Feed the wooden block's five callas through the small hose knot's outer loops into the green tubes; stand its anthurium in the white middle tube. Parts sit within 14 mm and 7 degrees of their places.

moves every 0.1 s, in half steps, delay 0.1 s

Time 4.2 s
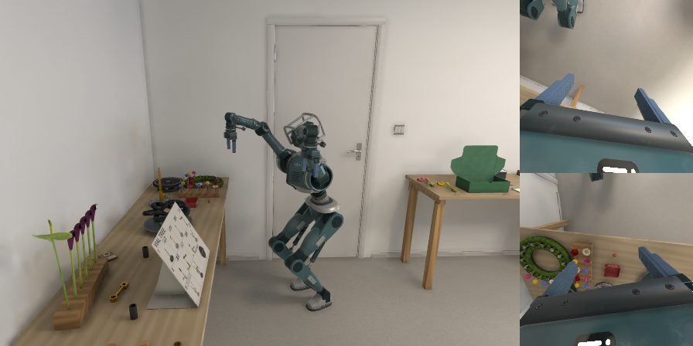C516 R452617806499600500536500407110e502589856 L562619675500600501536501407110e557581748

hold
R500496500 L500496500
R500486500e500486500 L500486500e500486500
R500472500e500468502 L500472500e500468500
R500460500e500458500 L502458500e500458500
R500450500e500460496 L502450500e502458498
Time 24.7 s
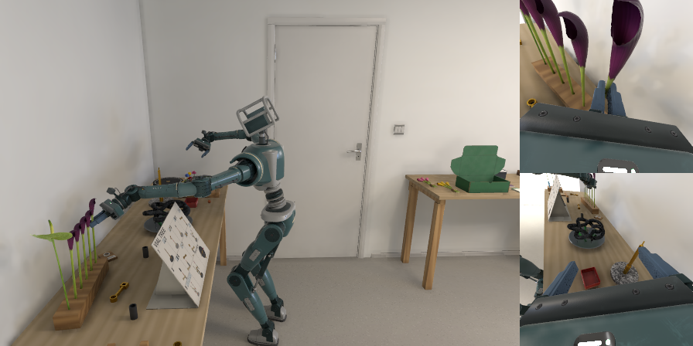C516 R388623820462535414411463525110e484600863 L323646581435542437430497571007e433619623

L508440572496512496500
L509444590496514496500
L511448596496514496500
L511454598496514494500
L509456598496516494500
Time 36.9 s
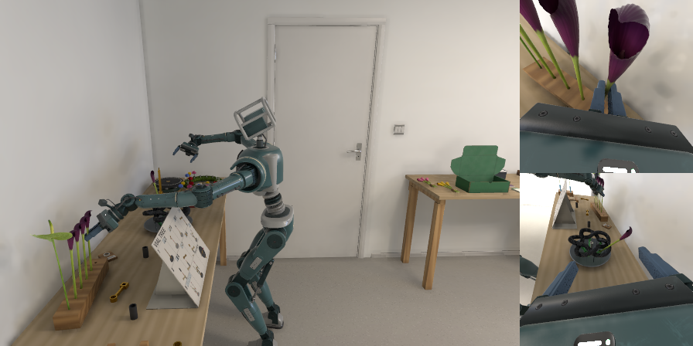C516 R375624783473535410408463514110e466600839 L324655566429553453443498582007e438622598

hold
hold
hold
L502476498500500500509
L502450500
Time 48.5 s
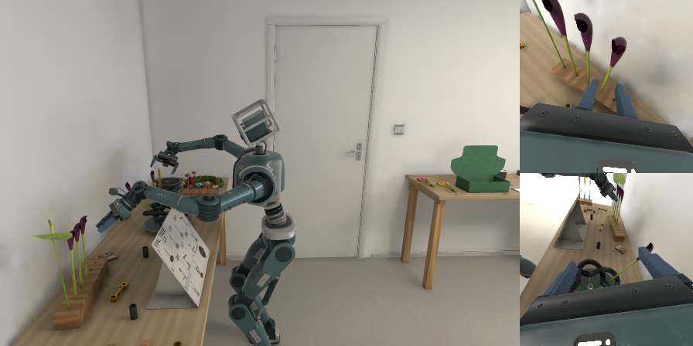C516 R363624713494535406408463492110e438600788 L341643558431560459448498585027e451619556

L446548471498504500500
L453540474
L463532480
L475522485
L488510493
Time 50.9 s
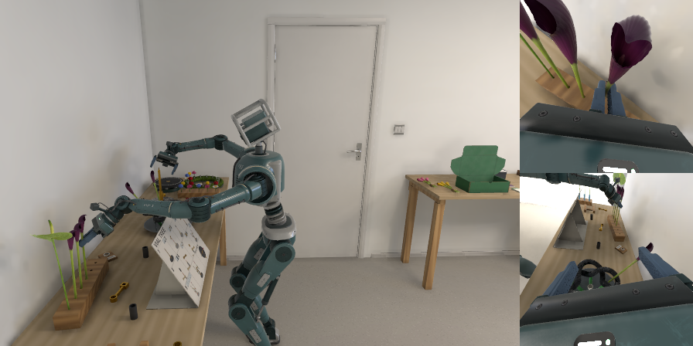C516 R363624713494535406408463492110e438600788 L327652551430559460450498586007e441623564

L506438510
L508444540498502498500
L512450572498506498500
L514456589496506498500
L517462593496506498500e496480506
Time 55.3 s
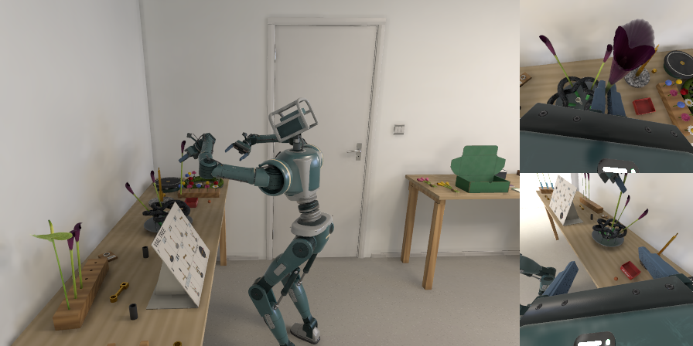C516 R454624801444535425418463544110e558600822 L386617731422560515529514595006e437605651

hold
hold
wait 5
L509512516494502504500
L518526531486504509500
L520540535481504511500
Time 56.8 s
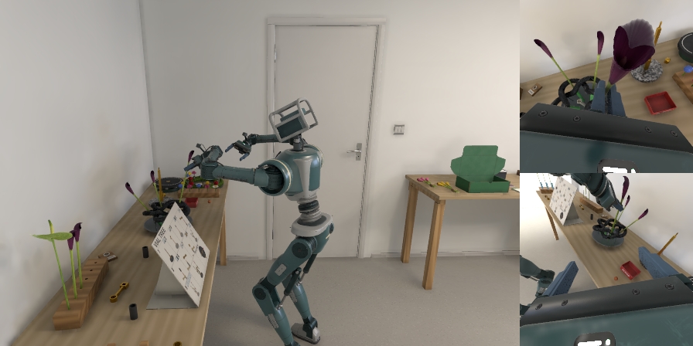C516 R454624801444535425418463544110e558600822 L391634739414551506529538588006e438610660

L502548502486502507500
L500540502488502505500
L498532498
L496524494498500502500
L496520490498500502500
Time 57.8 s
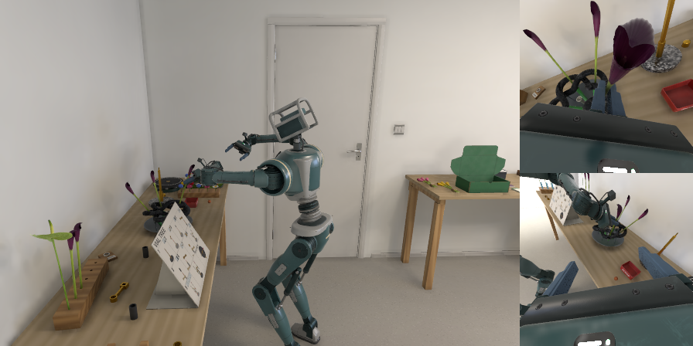C516 R454624801444535425418463544110e558600822 L388653735411546502527549583006e437618660

L489534483
L491526488
L496514494
hold
L500500500
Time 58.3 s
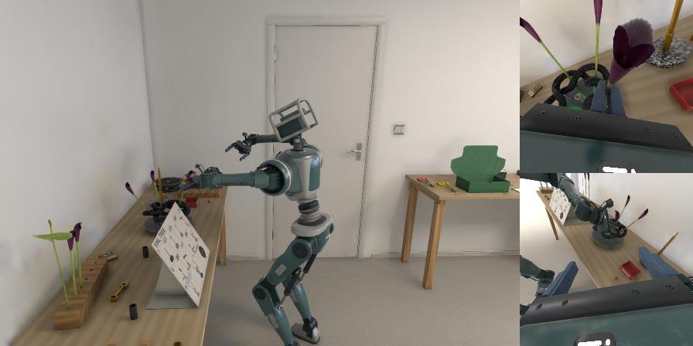C516 R454624801444535425418463544110e558600822 L386660732411546502527548583006e437622656

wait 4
L500498498
hold
hold
hold
L500500500500500500528
hold
L502500500
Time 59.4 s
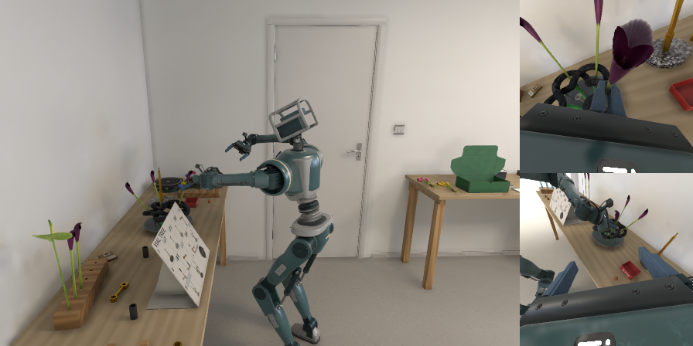C516 R454624801444535425418463544110e558600822 L386660732411546503527548583012e437622656

hold
hold
hold
hold
L502498500
L506496500
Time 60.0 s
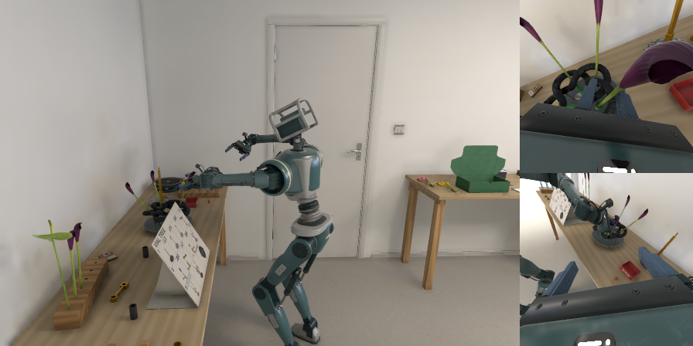C516 R454624801444535425418463544110e558600822 L386660732411546502527548583034e437622656

L510494499
L518492501
L526486501
L530480491
L527476473502498502500
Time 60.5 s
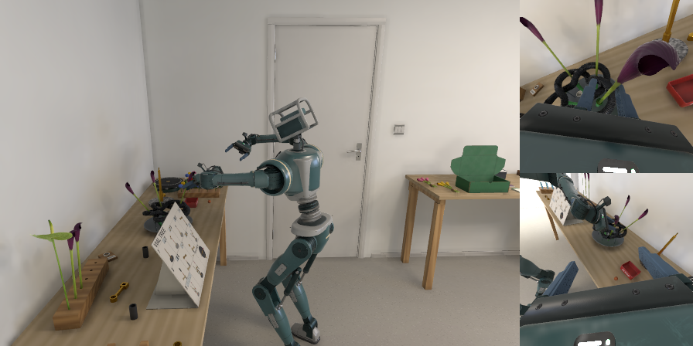C516 R454624801444535425418463544110e558600822 L390657732411546503528548583034e437621656

L511474445506494502500e498482452
L488478419512490503500
L469484401514488503500
L463486398512488503500
L463488398512488503500
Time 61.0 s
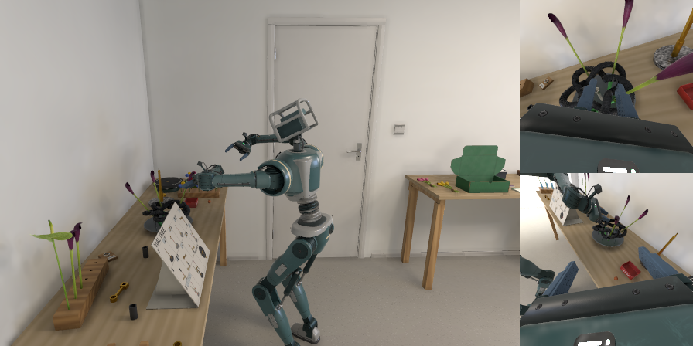C516 R454623801444535425418463544110e558600822 L390651715410544500521542588034e437618640

L465488398514488503500
L465488398514488501500
L463490398512486501500
L463490400512486503500
L463490400512486503500e537494434
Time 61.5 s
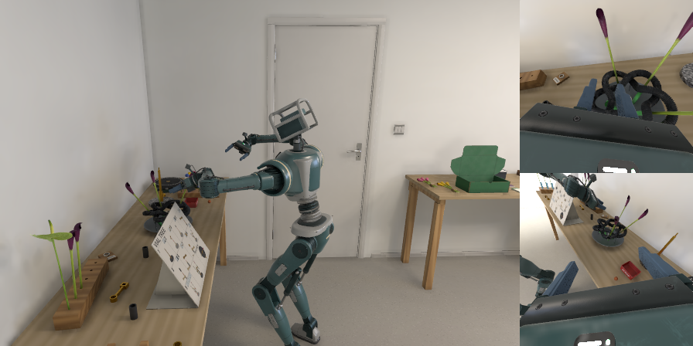C516 R455623801444535425418463544110e558600822 L380648686410542495509531595034e444618615

L465490398512486501500e539490438
L465490396512486501500
L465492396514486499500
L465492398514486499500
L465492398512484501500
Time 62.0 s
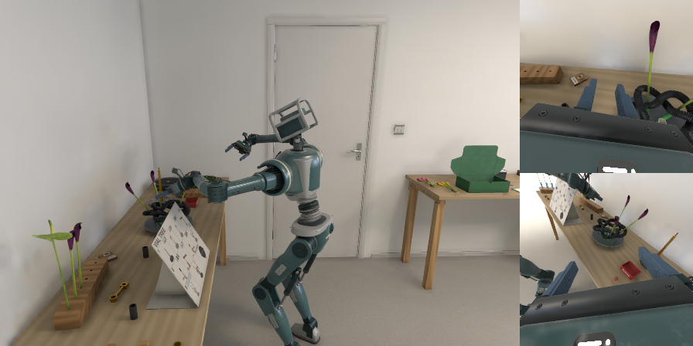C516 R454624801444535425418463544110e558600822 L369645658410542488496518598034e455617598

L467492398512484499500
L467492398512486499500
L467492396512486499500
L471492397512484497500
L473494399512484497500
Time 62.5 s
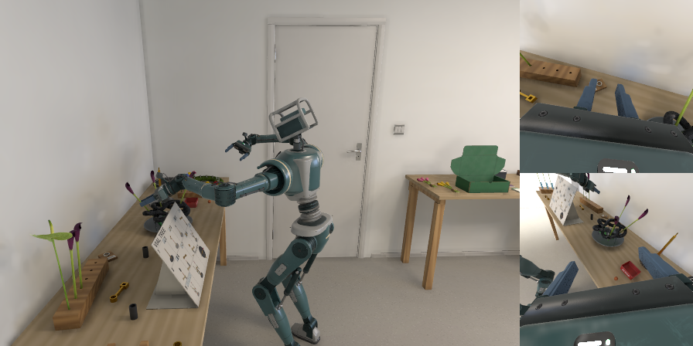C516 R455624801444535425418463544110e558600822 L359643629413545481482507598034e464617590

L478494411510488499500
L484496429506490500500
L490498456504494500500
L495498482
hold
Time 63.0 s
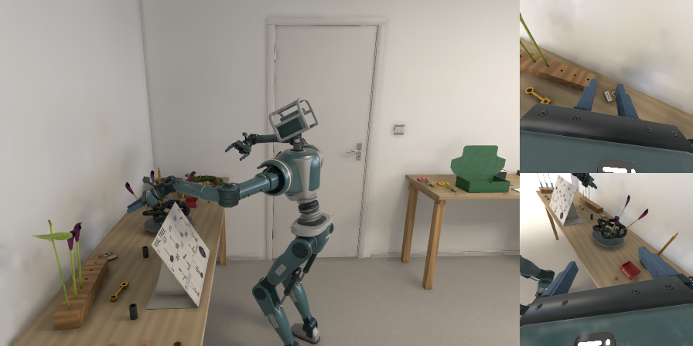C516 R454623801444535425418463544110e558600822 L353642608416548475471499596034e467617587

hold
hold
B500501500
B499505501
B497511502
B495517502
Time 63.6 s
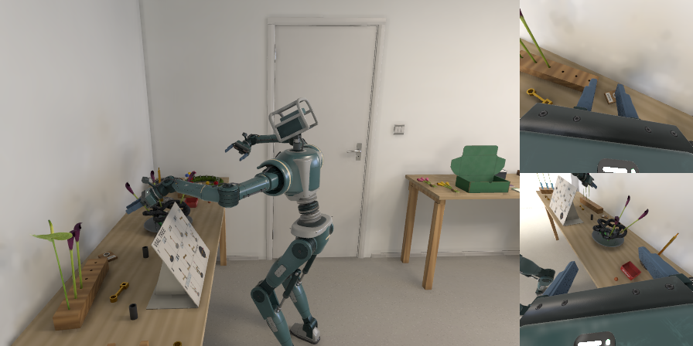C516 R454624800444534425418463544110e558600821 L353641606416547475471499596034e467617586

L500502498 B493521502
B492525503
B491529504
B491532504
B490534504
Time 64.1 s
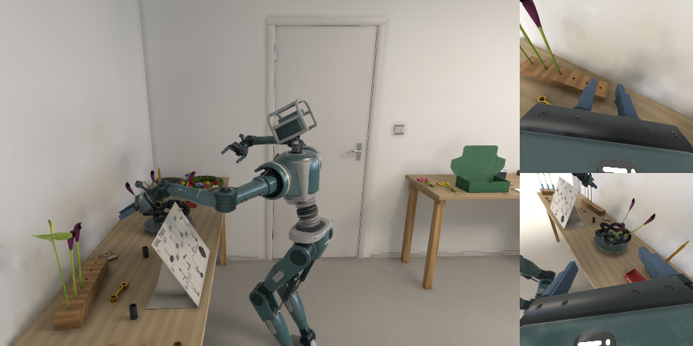C516 R449624784445535424418463543110e553600809 L351641590416548474470499595034e465617573

B490535504
B489535504
B489534504
B490533504
B491531504
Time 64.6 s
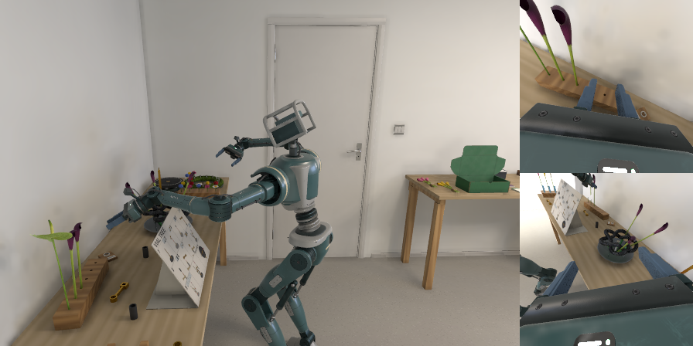C516 R443623763446535423417463542110e547600789 L348642567416548473468499595034e462617552

B492527503
B493523503
B495518502
B496513502
B498508501
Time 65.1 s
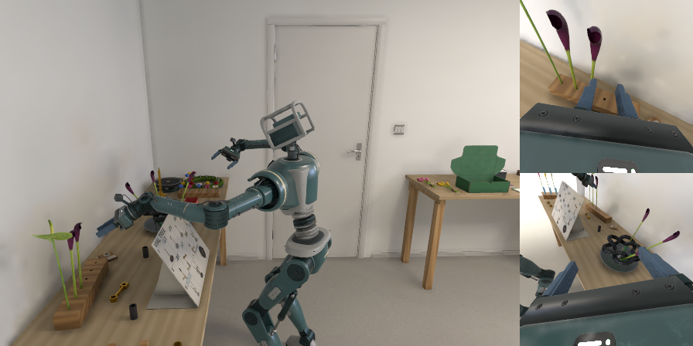C516 R439623748447535423417463541110e542600774 L346642551417548472467499595034e460617536

hold
hold
hold
hold
hold
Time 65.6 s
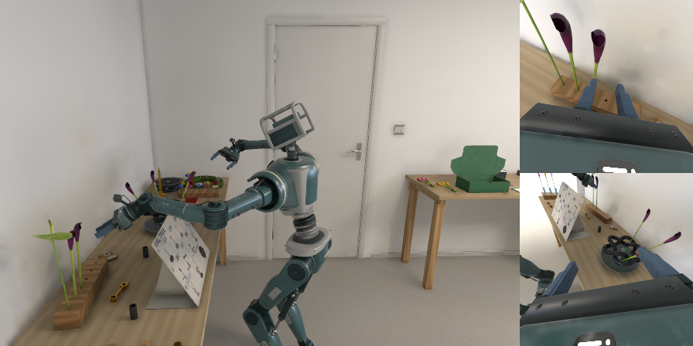C516 R439624747447535423417463541110e541600772 L346641550417548472467499594034e460617534

hold
L498502498
L491512482
L480526463500498498489
L464536454
L452542454500498500500
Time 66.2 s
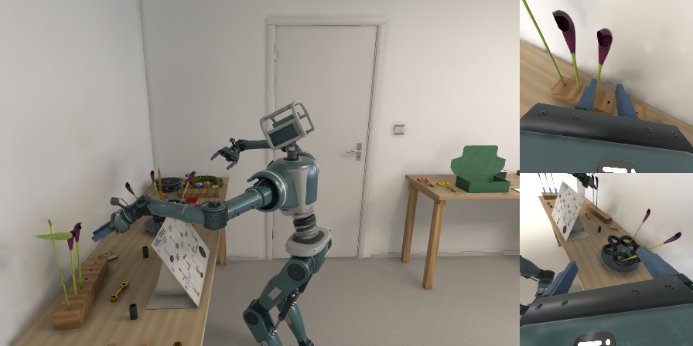C516 R439623747447535423417463541110e541600772 L343644545417548471467499594029e459617535

L450538462
L455530474
L465522484
L473516489
L486510495
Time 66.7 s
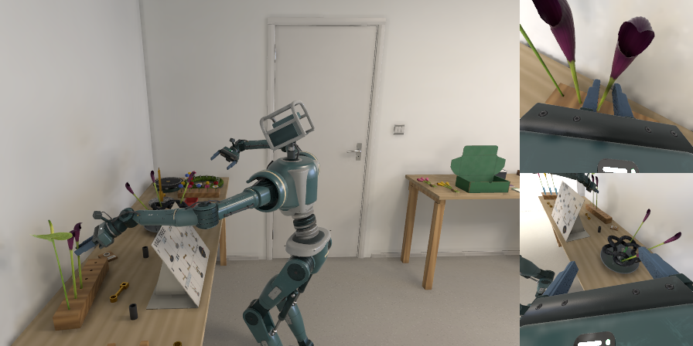C516 R439624747447535423417463541110e541600772 L331654537417548471466499594023e450619542

hold
L500498500
L500498500500500500484
hold
hold
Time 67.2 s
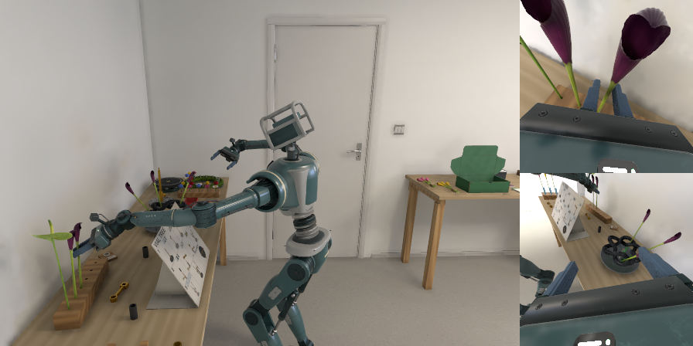C516 R439623747447535423417463541110e541600772 L329655536417548470466499594019e449620544

hold
hold
hold
L502478500
L502454500
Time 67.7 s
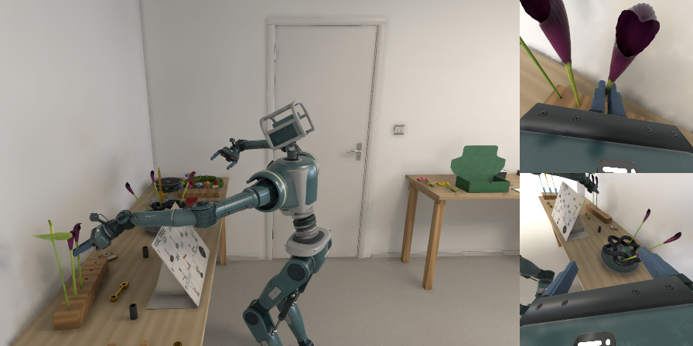C516 R439624747447535423417463541110e541600772 L329654536418548471466499594007e449620544

L504440502
L506438510
L514438533502500500500
L521438559504502500500
L524440575504504500500
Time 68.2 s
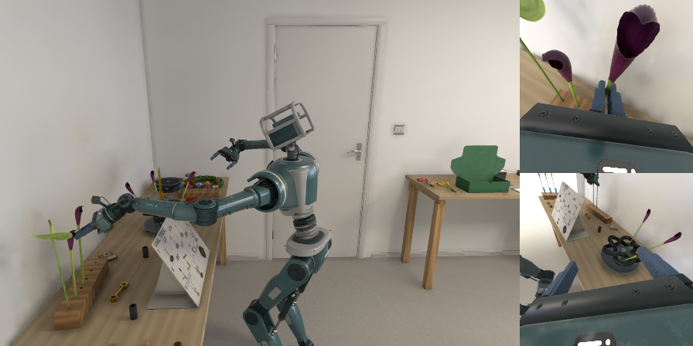C516 R439624747447535423417463541110e541600772 L331638541417548471466498594006e450617542

L526444581504504500500
L526450583506504500500
L526452585506504500500
L526454587506504498500e491484512
L526456589506504500500e487482515
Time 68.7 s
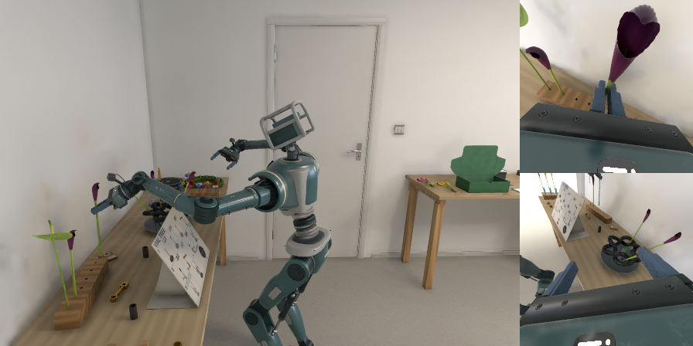C516 R439624747447535423417463541110e541600772 L339623564417550477470494595006e450615542

L529460591506504500500
L529464591506504500500
L527464593506506500500
L529468595506506500500
L529472597508506500500
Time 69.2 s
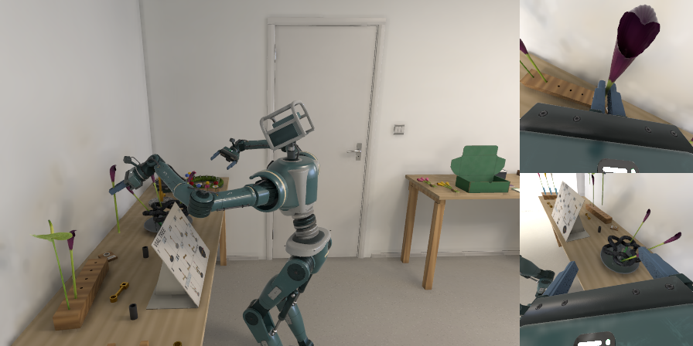C516 R439624747447535423417463541110e541600772 L348612589416551483474489596006e445611548

L529476597508506500500
L529480597506506500500e474480541
L529486599506504500500e476482541
L529492599508506500500e474484547
L527500599508506500500
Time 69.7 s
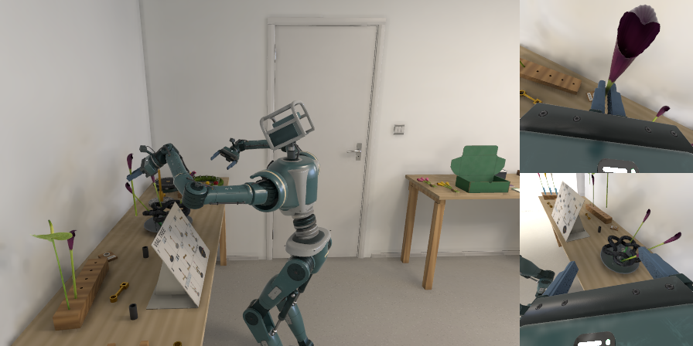C516 R439623747447535423417463541110e541600772 L357607616415552491479482596006e438606559

L527508599508506500500
L527516599508506500500
L525526597508508502500
L523536593508508502500
L520548585508506500500
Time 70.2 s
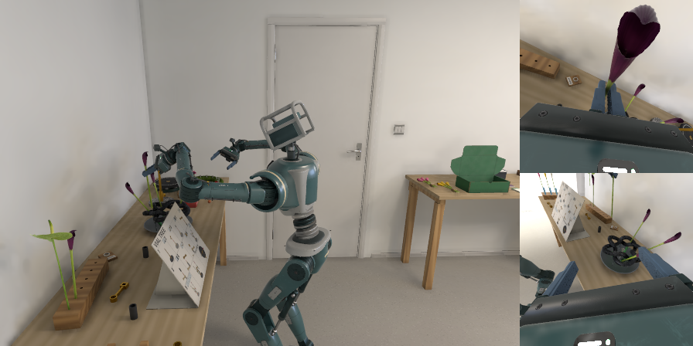C516 R439624747447535423417463541110e541600772 L364611643415552501485475596006e432605573

L518554575506506502500
L515548557506506502500e491514528
L510538538e495510518
L505520518e497506512
L500506506e498504506
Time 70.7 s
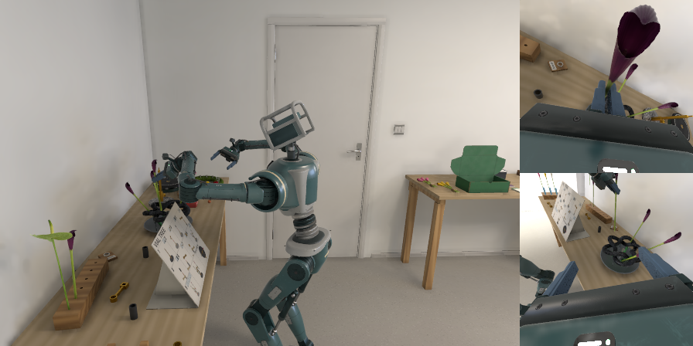C516 R439623747447535423417463541110e541600772 L369623659415552507489470595006e429610583

Le500500500
hold
L500504500502500500500
L500526502508502500500
L498550502514502497500
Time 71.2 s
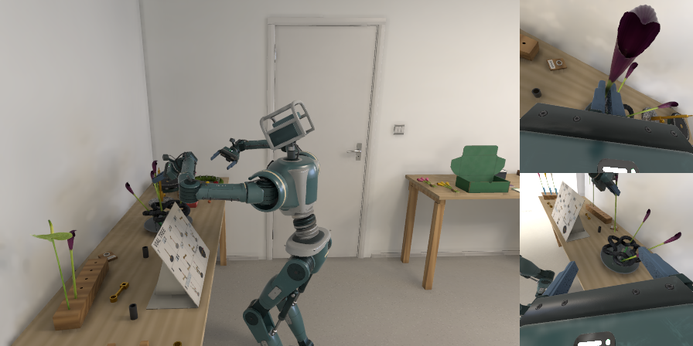C516 R439624747447535423417463541110e541600772 L369625660415552508489468594006e428610583

L498562500518502499500
L500564500518502501500
L500558500516500501500
L500548500514500501500
L500538502510500501500
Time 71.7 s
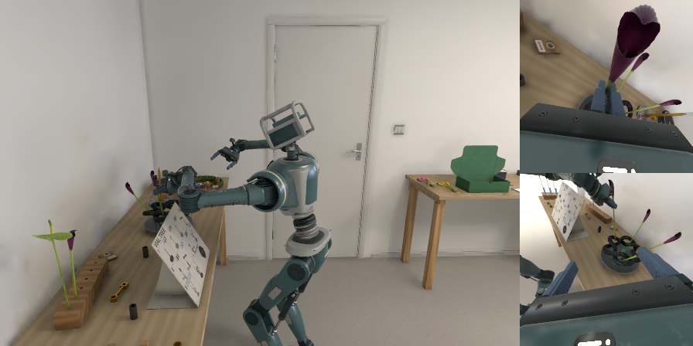C516 R439624747447535423417463541110e541600772 L368641660415550517490454588006e429619578

L500528504506500500500
L500524508504500500500
L499524512
L499526514
L499530518
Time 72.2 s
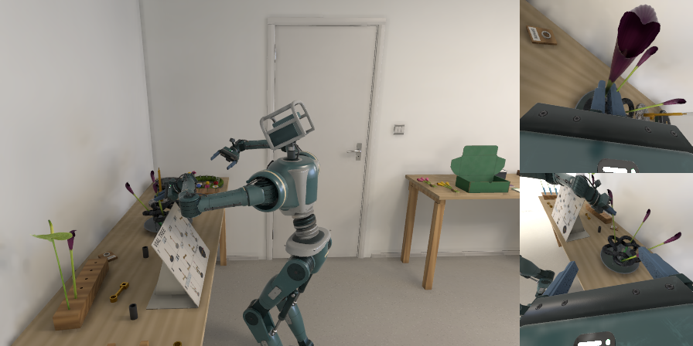C516 R439624747447535423417463541110e541600772 L368649662415549519490450586006e430624577

L499538522e495508522
L499542524
L499536522
L499528516
L498514508
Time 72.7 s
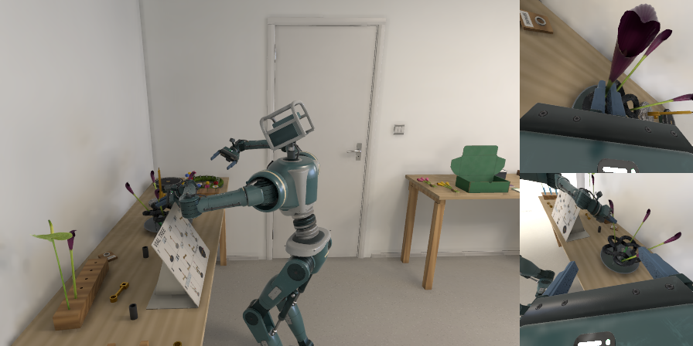C516 R439624747447535423417463541110e541600772 L368659668415549519490450586006e429627583

L500506504
hold
hold
L502498498500500500528
hold
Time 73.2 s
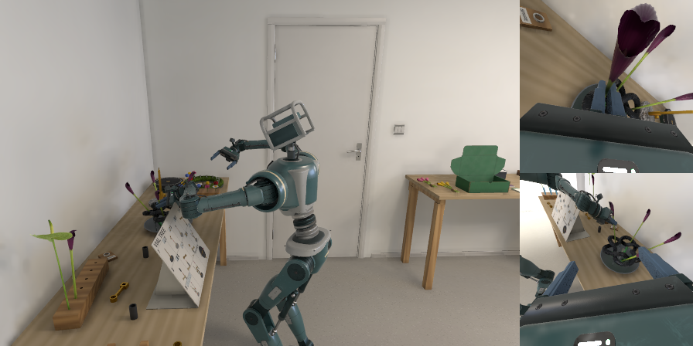C516 R439623747447535423417463541110e541600772 L368660669415549519490450586006e429628584

L502498500
L502498500
L508494500
L514492497
L522488495
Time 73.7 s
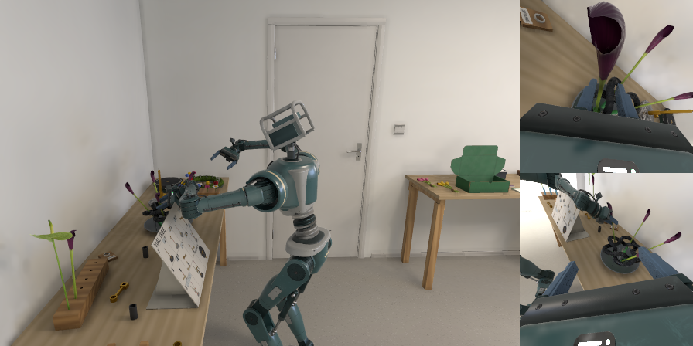C516 R439624747447535423417463541110e541600772 L369659668415549519490450586034e429628584

L530482493
L538466490
L543448484
L543432470498498500500
L538424450496498498500
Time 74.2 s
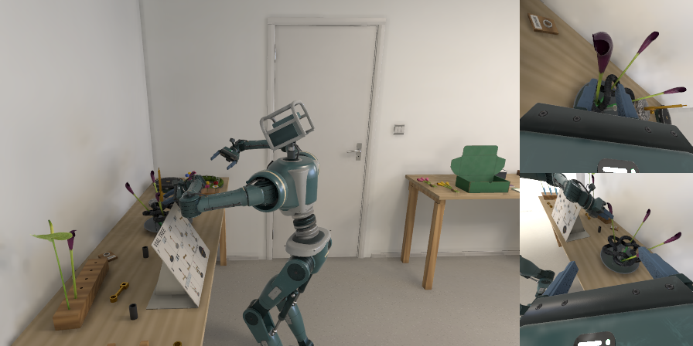C516 R439624747447535423417463541110e541600772 L379649665415549519490450586034e429625580

L524428429494496498500
L512440413492494498500
L497456402490494499500
L489470394490494499500
L483480393490492499500
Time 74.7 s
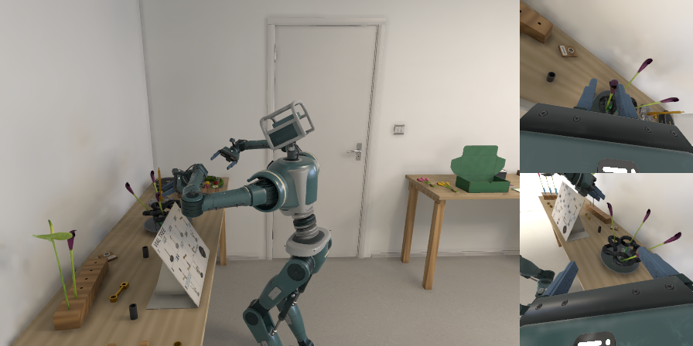C516 R439624747447535423417463541110e541600772 L383633642415551512486456589034e435618564

L477488391490492499500
L473496391488492499500
L473500391488492499500
L471504393488492499500
L469506393488492501500
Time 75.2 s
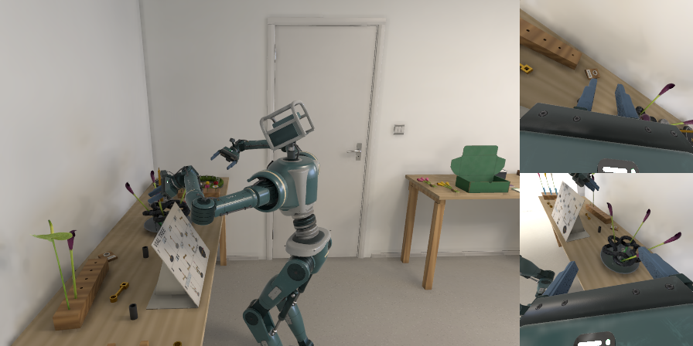C516 R439624747447535423417463541110e541600772 L376631612415553500479466592034e448616545

L467508394488492501500
L467512396488492501500
L467514396488492501500
L467514396488492501500
L467518396488492499500
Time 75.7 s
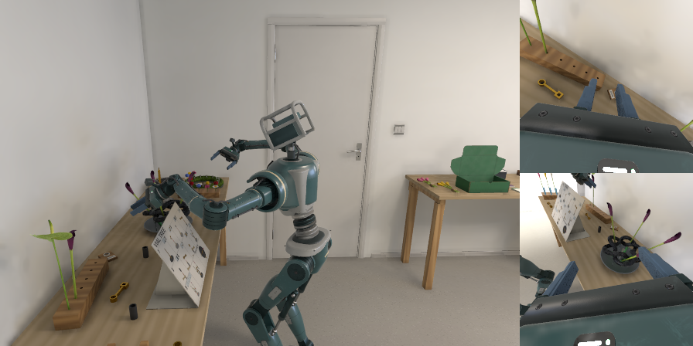C516 R439624747447535423417463541110e541600772 L366634583415552488472477593034e460616534

L467518398486492501500
L467520398486492501500
L467520398488492501500
L467522398488492501500
L469522397486492503500
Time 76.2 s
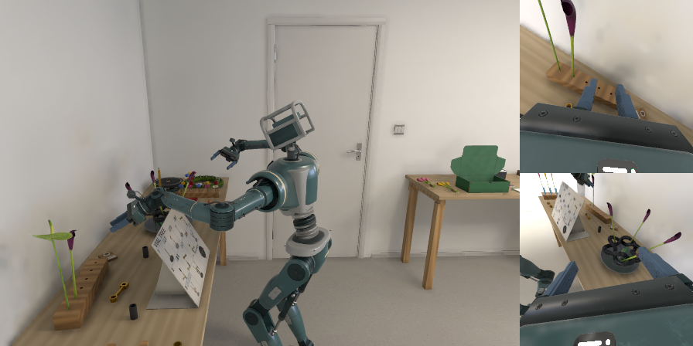C516 R439623747447535423417463541110e541600772 L356639554416549475465488593034e467616530

L469522399486492503500
L471522405488492501500
L478520423490494501500
L485516445492496502500
L493506470
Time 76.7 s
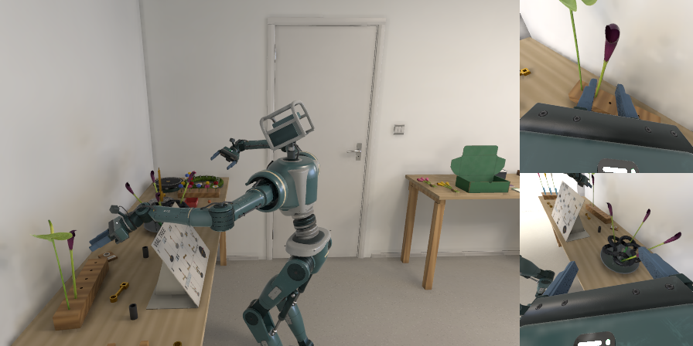C516 R439624747447535423417463541110e541600772 L348645530418545465459498591034e466616530

hold
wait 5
L500500502
hold
hold
hold
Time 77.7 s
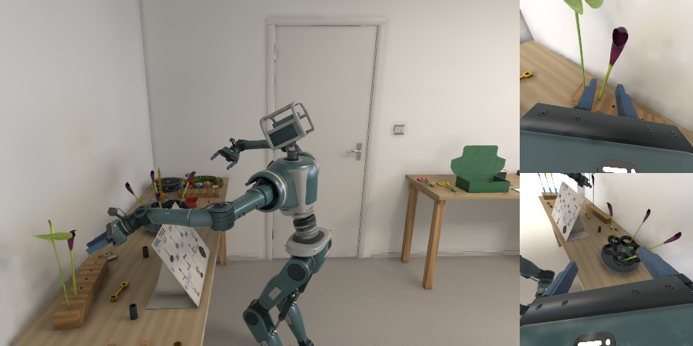C516 R439624747447535423417463541110e541600772 L347646527418544464459498591034e466616530

L478514491
L453528480500502498489
L443536477
L445532475
L455524478
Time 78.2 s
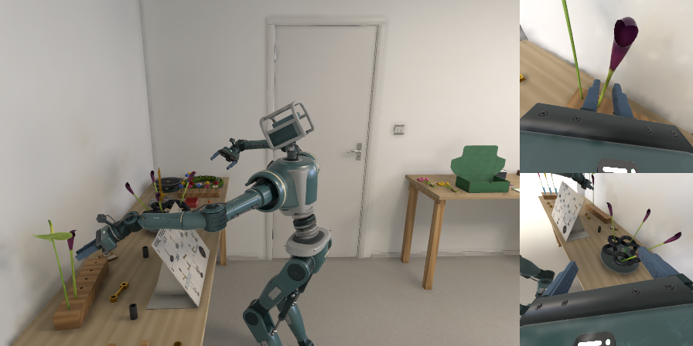C516 R438624747447535423417463541110e541600772 L337652523418544465460498592023e459619535

L467516486
L482508493
hold
hold
L502500500498500500484
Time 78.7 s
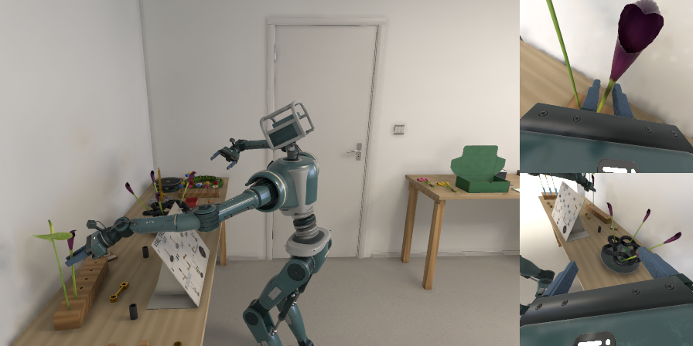C516 R439623747447535423417463541110e541600772 L331655521418544465460498592023e451622541

hold
hold
hold
hold
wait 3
L500500498
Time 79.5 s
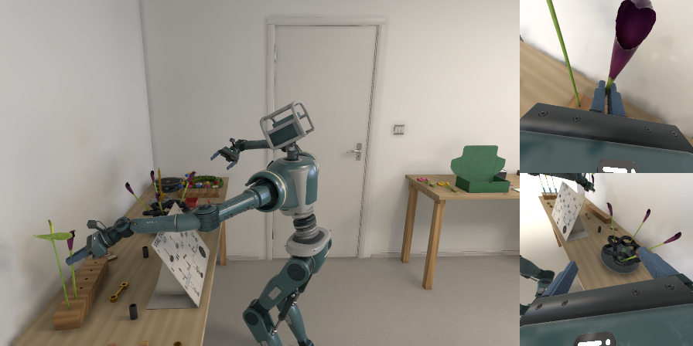C516 R439624747447535423417463541110e541600772 L331655521418544464460499592006e452622541

hold
hold
L500476500
L502452500
L504440506
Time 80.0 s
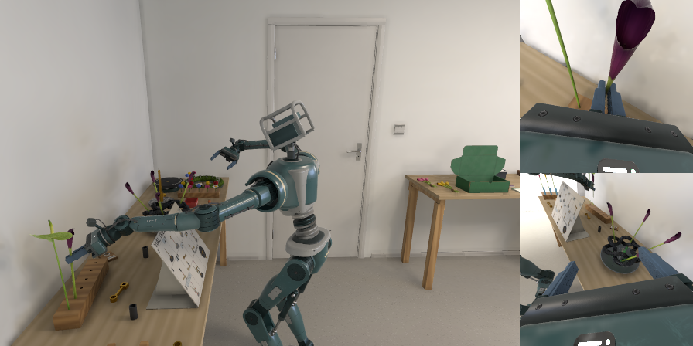C516 R438624747447535423417463541110e541600772 L331651521418544464460499592006e452622541

L505440518
L505450550500504500500
L506462582500506502500
L507470598500506502500
L507476604500506502500
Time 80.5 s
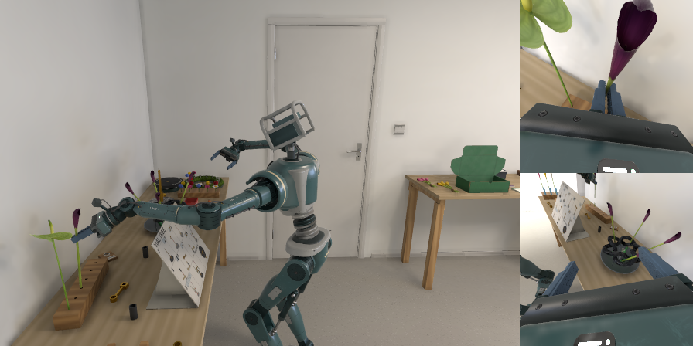C516 R439624747447535423417463541110e541600772 L333638534416543467463499593006e454619539

L507478604500508502500
L509480604500508502500
L511480604500508502500
L509482606500508502500
L511482606500508502500e477496521
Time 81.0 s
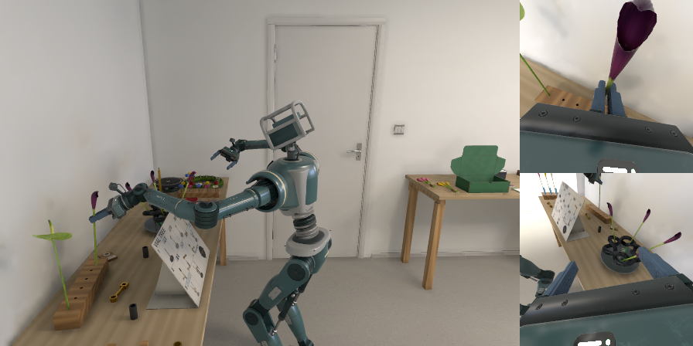C516 R439624747447535423417463541110e541600772 L337632563413542473469499595006e451619542

L511484606500508502500e475492525
L511482604500508502500
L513484603500508502500
L515484605500508502500
L515484605500508502500
